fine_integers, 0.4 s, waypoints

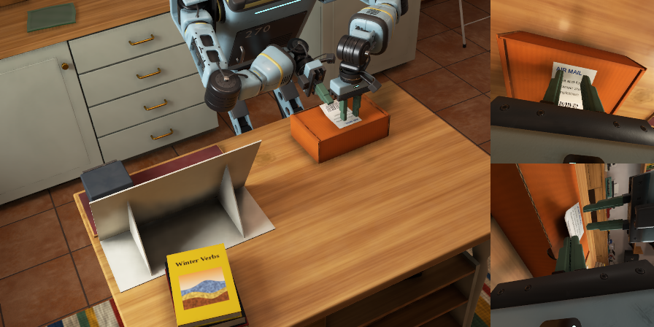R 492 -9 96, 94 1 -35, 35 0 94, 0. L 591 0 107, -1 -3 -100, 1 -100 3, 30. Base. Camera 1814 -822 1163, -71 28 -64, 43 90 -9
49215,-861,9596,14628,14720,10236,22,59072,38,10692,31160,77,-146,3000,0,0,0

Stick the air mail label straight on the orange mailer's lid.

49207,-857,9595,14543,14703,10212,0,59152,-595,8567,31400,75,-89,3000,-4,2,-1
